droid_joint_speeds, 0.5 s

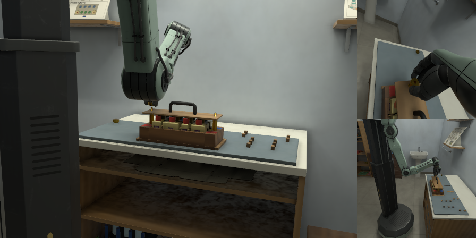R joints -42 11 106 26 -90 -41, 387 418 149, 0 0 -100, 1 100 0, 19, tips 19 36 149, 31 74 150, 8 73 149, -13 52 68. Torso joints 733. Base. Camera -251 -663 327, 56 80 -19, 82 -57 3

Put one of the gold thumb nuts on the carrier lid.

[-0.18, -0.16, 0.16, -0.51, 0.28, 0.83, 0.97, 0.000, 0.000, 0.000, 0.000, 0.000, 0.000, 0.000, 0.000, 0.000, 0.000, 0.000, 0.000, 0.000, 0.000, 0.000, 0.000]
